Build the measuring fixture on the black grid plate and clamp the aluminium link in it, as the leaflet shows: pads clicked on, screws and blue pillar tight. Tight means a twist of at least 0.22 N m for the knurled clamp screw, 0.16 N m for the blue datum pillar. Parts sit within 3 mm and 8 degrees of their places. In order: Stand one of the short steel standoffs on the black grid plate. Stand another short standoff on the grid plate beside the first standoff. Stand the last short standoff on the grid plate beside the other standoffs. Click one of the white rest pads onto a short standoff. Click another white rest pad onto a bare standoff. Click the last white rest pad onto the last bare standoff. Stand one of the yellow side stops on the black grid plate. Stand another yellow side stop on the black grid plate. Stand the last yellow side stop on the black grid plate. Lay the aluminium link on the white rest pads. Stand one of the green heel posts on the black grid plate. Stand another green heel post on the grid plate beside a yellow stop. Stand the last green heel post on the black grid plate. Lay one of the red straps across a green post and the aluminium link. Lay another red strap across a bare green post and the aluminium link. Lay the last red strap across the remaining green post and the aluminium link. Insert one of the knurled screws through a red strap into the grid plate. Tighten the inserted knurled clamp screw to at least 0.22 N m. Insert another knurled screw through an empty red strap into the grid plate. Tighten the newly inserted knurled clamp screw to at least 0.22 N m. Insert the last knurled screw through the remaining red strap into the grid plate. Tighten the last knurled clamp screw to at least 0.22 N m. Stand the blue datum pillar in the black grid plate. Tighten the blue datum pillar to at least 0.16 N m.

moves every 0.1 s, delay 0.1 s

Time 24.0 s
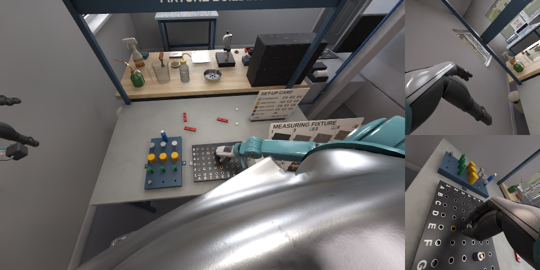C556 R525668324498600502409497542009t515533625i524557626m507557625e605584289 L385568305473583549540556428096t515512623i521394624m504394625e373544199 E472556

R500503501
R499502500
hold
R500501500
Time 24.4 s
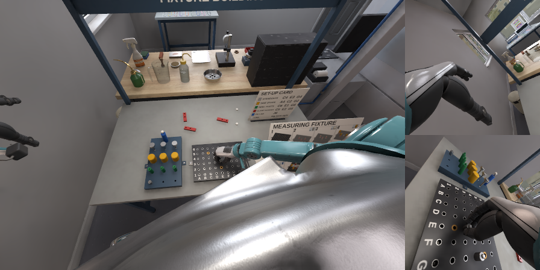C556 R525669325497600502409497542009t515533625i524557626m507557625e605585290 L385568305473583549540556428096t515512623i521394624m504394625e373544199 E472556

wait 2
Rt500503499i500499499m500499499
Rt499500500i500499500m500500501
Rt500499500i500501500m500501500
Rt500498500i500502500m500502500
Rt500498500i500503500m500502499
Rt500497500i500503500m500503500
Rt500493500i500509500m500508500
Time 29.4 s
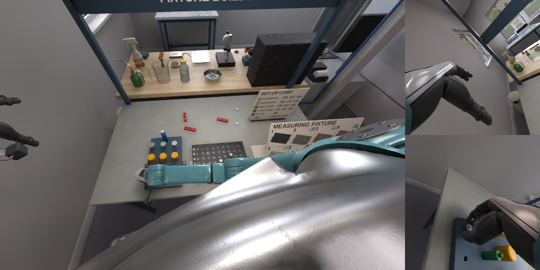C556 R437667296500600500409500542022t515528624i524564626m507565625e531605286 L385568305473583549540556428096t515512623i521394624m504394625e373544199 E472556

Rt500504501i500494500m500495500
Rt500504500i500494500m500495500
Rt500506500i500493500m500495500
Ri500493500m500494500
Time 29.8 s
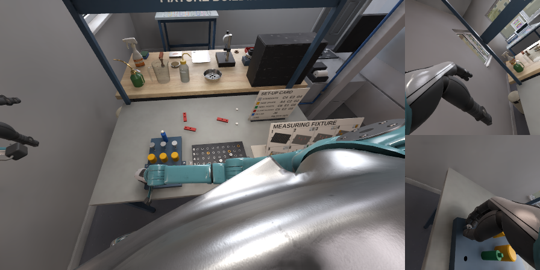C556 R437667296500600500409500542011t515532625i524557626m507559626e531605286 L385568305473583549540556428096t515512623i521394624m504394625e373544199 E472556

Rt500504499i499497499m500498499
Rt501507497i498497498m499498498
Ri499498498
R500494500t501506498i500501498
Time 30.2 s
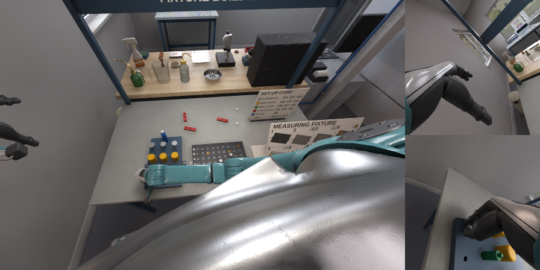C556 R437667296500600500409500542008t515532625i524553627m507558626e531605286 L385568305473583549540556428096t515512623i521394624m504394625e373544199 E472556

R500483501t501505499
R501470501i499500498
R501458501i499499499
R509456504
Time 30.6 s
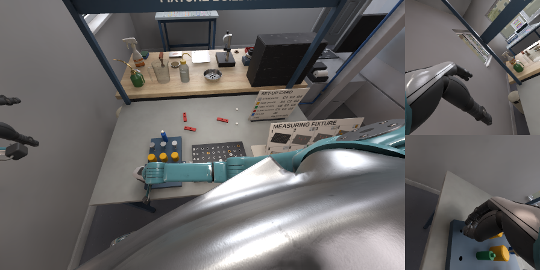C556 R437658296500600500409500542008t515533624i524556625m506558625e532604288 L385568305473583549540556428096t515512623i521394624m504394625e373544199 E472556

R524464511i500497499
R539478518t500505498
R547491522e545498518
R550498523
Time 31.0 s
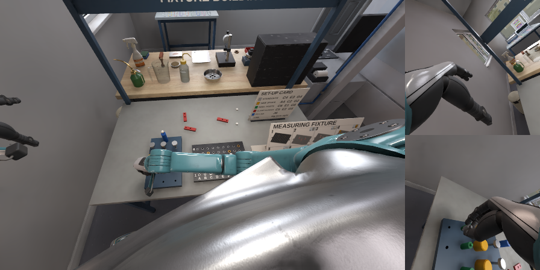C556 R446646301500600501409500542008t515534624i524555625m506558625e541605293 L385568305473583549540556428096t515512623i521394624m504394625e373544199 E472556

R550500524t500505499
R551501523
R551501524
R550500524
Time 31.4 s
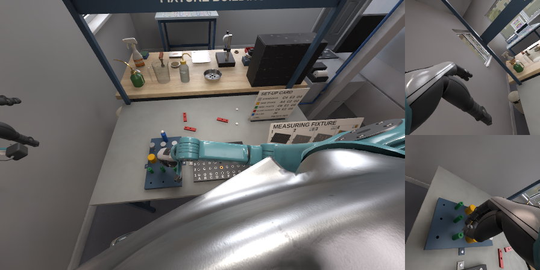C556 R467645311500600500409500542008t515534624i524555625m506558625e562602299 L385568305473583549540556428096t515512623i521394624m504394625e373544199 E472556

R550500524
R550500523
R550500523
R549504523
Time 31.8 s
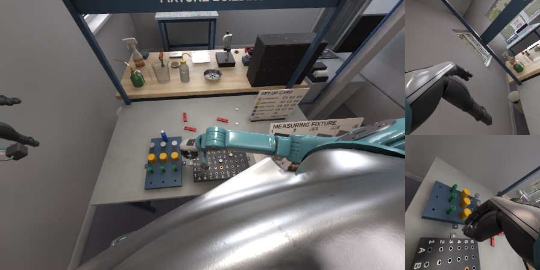C556 R489645321500600500409500542008t515534624i524555625m506558625e583594302 L385568305473583549540556428096t515512623i521394624m504394625e373544199 E472556

R547510522
R536522517
R519537509
R506541503
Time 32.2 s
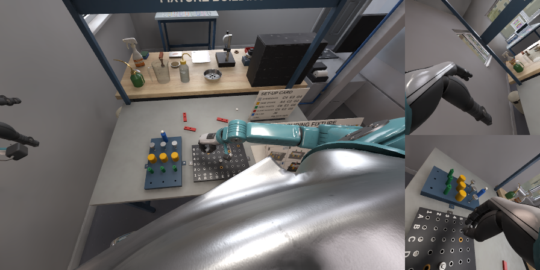C556 R508652330500600500409500542008t515534624i524555625m506558625e597584302 L385568305473583549540556428096t515512623i521394624m504394625e372544199 E472556

R501533500
R500520500
R500510500500500500500
hold
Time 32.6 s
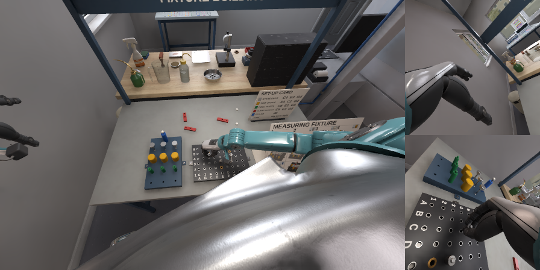C556 R509664330500600500409500542008t515534624i524555625m506558625e595587300 L385568305473583549540556428096t515512623i521394624m504394625e373544199 E472556

hold
hold
R500501499503500500500
R500503499506500501500
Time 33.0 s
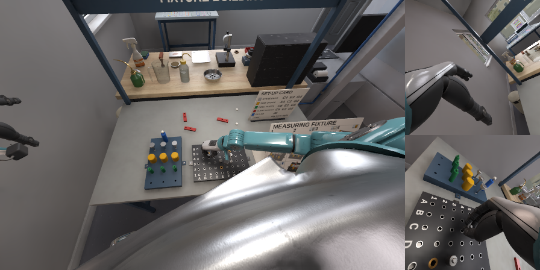C556 R509664331500600501409500542008t515534624i524555625m506558625e594588300 L385568305473583549540556428096t515512623i521394624m504394625e373544199 E472556

R500504499505500501500t499505499m500497499
R500504500
R500504500
R500503500
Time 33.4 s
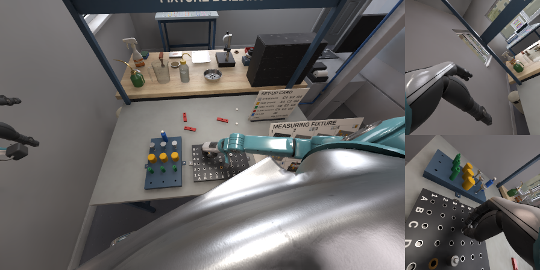C556 R509666330499600506409497542008t515534624i524555625m506559626e594590297 L385568305473583549540556428096t515512623i521394624m504394625e373544199 E472556

R500502500
hold
hold
hold
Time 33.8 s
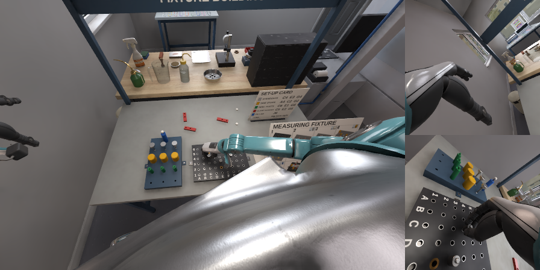C556 R509667330499600506409497542008t515534624i524555625m506559626e594590297 L385568305473583549540556428096t515512623i521394624m504394625e373544199 E472556

R500503500
R500505500
R500505500
R500504500
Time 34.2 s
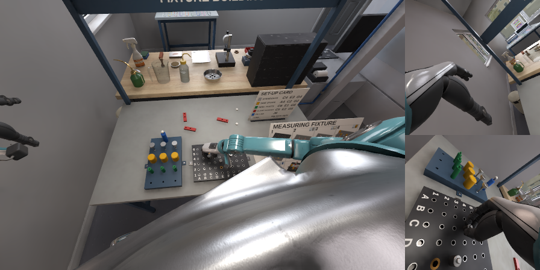C556 R509668330499600506409497542008t515534624i524555625m506559626e594590297 L385568305473583549540556428096t515512623i521394624m504394625e373544199 E472556

hold
hold
R500501500
hold
hold
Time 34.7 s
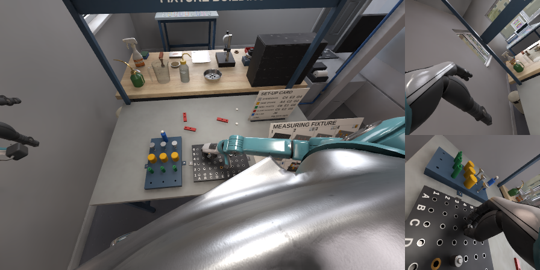C556 R509669330499600506409497542008t515534624i524555625m506558625e593591297 L385568305473583549540556428096t515512623i522395624m504394625e373544199 E472556

hold
Li501500500
Li502500500m501500500
Li502500500m502500500
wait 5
Rt500502499i499499500m500498499
Rt500499500i500499500m500499500
Ri500501500m500501500
Rt500499500i500502500m500502500
Rt500498500i500503500m500503500
Rt500497500i500503500m500503500
Rt500493500i500510500m500507500
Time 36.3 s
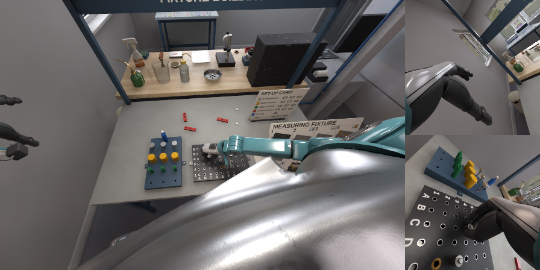C556 R509669330499600506409497542013t514531625i524557625m506561626e593591296 L385568305473583549540556428096t515512623i523394624m506394625e373544199 E472556

Rt501495500
hold
Rt501500500
hold
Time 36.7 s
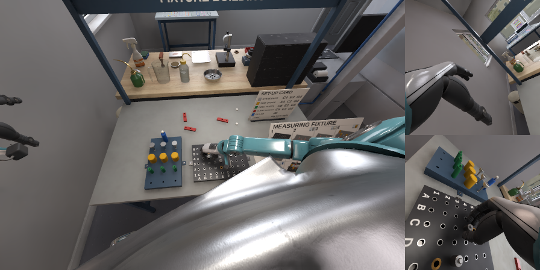C556 R509669330499600506409497542026t515526625i524567625m506567626e593591296 L385568305473583549540556428096t515512623i523394624m506394625e373544199 E472556

hold
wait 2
R500494500
R500483501
R500471505501502501500
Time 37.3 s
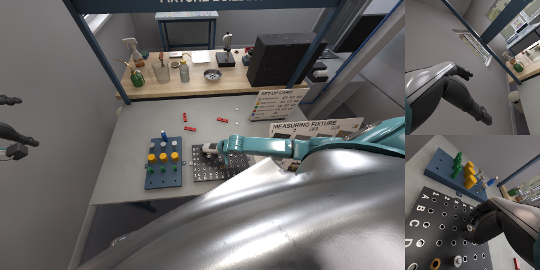C556 R509666330499600506409497542026t515526625i524567625m506567626e594589297 L385568305473583549540556428096t515512623i523394624m506394625e373544199 E472556

R499459511502505504500e513485506
R499452516502507506500
R499450520503509508500
R498450521504510508500
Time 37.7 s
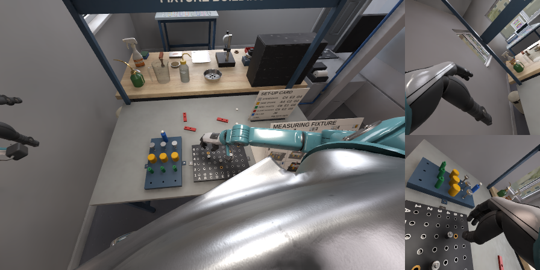C556 R508647337492599510414488550026t515526625i524567625m506567626e600583299 L385568305473583549540556428096t515512623i523394624m506394625e373544199 E472556

R498449521504510508500
R498449521505510508500
R498449522505510507500
R498449521505509507500
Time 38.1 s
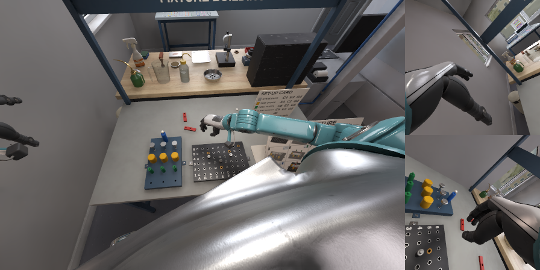C556 R507625346483597518425475561026t515526625i524567625m506567626e603579300 L385568305473583549540556428096t515512623i523394624m506394625e373544199 E472556

R497449521506509507500
R497450521506510507500
R497450521506510507500
R498449522507510507500
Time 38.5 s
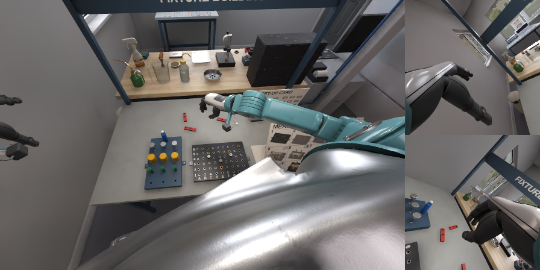C556 R506603355476593529437463568026t515526625i524567625m506567626e602577303 L385568305473583549540556428096t515512623i523394624m506394625e373544199 E472556

R498449521507510506500
R497450521507510506500e486499517
R497450521507509506500
R497452520507509505500
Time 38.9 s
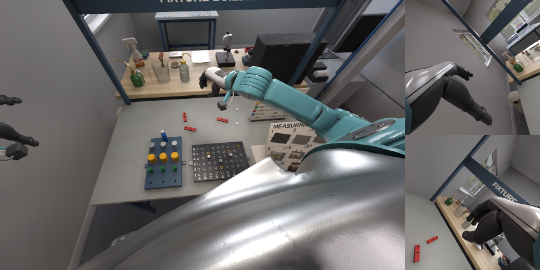C556 R505584364473588540449452572026t515526625i524567625m506567626e598577308 L385568305473583549540556428096t515512623i523394624m506394625e373544199 E472556

R497457518506509505500
R498469513505506503500
R499485506503503501500
hold
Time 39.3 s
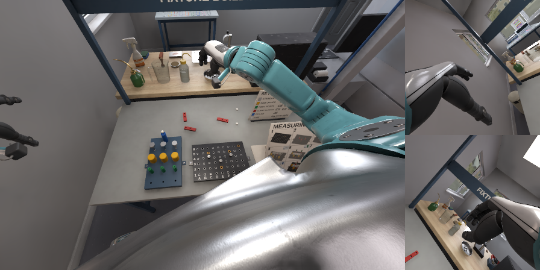C556 R504568371473583549460444572026t515526625i524567625m506567626e590576315 L385568305473583549540556428096t515512623i523394624m506394625e373544199 E472556

hold
hold
B500499498
B502497493
B503494487
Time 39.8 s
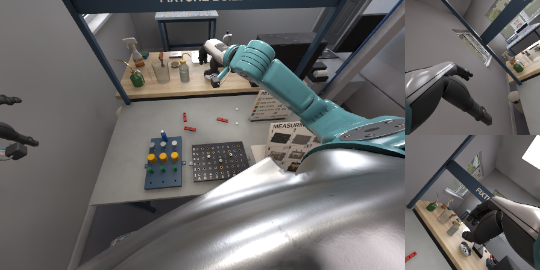C556 R503568371473583550460444572026t515526625i524567625m506567626e590577315 L385568305473583549540556428096t515512623i523394624m506394625e373544199 E472556

B505491479
B507488472
B508485465
B509481458
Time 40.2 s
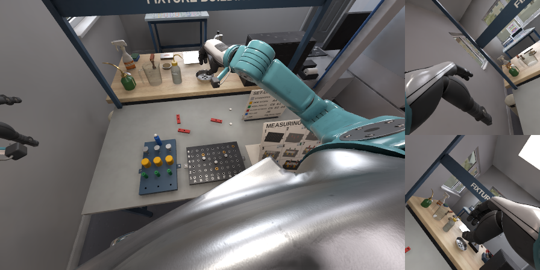C556 R503568371473582550460443572026t515526625i524567625m506567626e592577315 L385568305473583549540556428096t515512623i523394624m506394625e373544202 E472556

B510478452
B512476446
B513474441
B514472436
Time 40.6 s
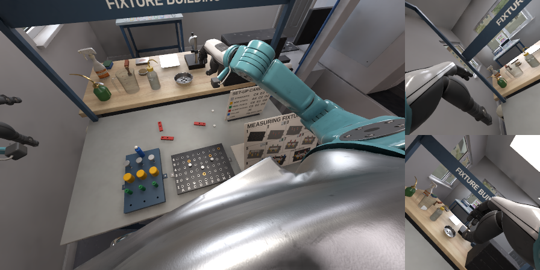C556 R503568371473582550460443572026t515526625i524567625m506567626e593577315 L385568305473583549540556428096t515512623i523394624m506394625e373544204 E472556

B514470432
B515468428
B516466425
B516465422
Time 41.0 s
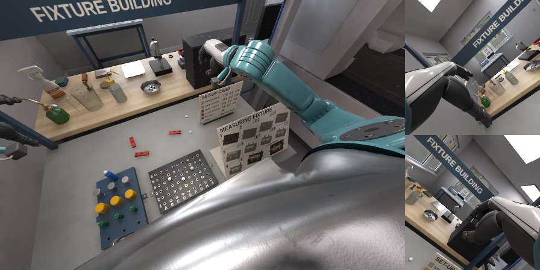C556 R504568371473582550460443572026t515526625i524567625m506567626e594577314 L385568305473583549540556428096t515512623i523394624m506394625e373544205 E472556

B516464419
B517464418
B517463418
B517463418
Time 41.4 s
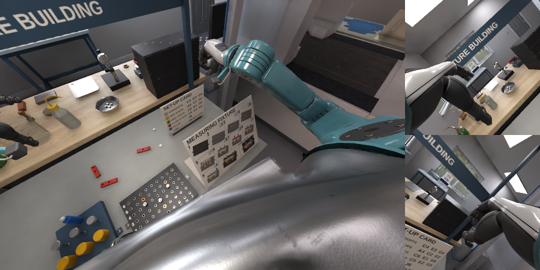C556 R504568371473582550460443572026t515526625i524567625m506567626e594576314 L385568305473583549540556428096t515512623i523394624m506394625e373544205 E472556

B517463418
B517464418
B516465420
B516466423
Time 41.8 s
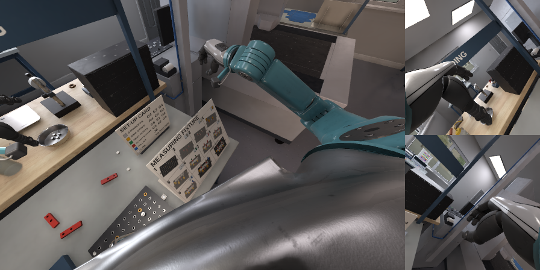C556 R504568371473583550460443572026t515526625i524567625m506567626e590576315 L385568305473583549540556428096t515512623i523394624m506394625e373544199 E472556

B515467427
B515469430
B514471434
R500500499500500500500 B513473439
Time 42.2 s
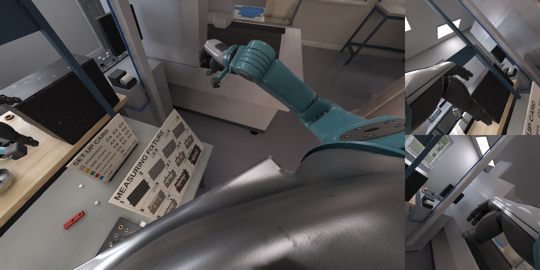C556 R503568371473582550460443572026t515526625i524567625m506567626e593576314 L385568305473583549540556428096t515512623i523394624m506394625e373544203 E472556

B512475444
B511477449
B510480455
B509484462
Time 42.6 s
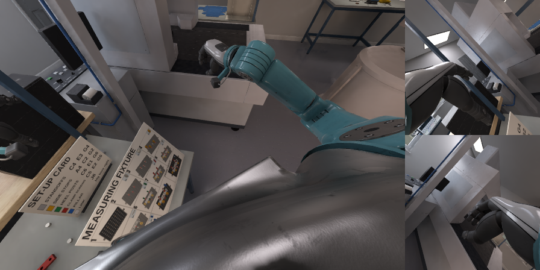C556 R503568371473582550460443572026t515526625i524567625m506567626e592576314 L385568305473583549540556428096t515512623i523394624m506394625e373544202 E472556

B507487469
B506489476
B504492482
B502496489
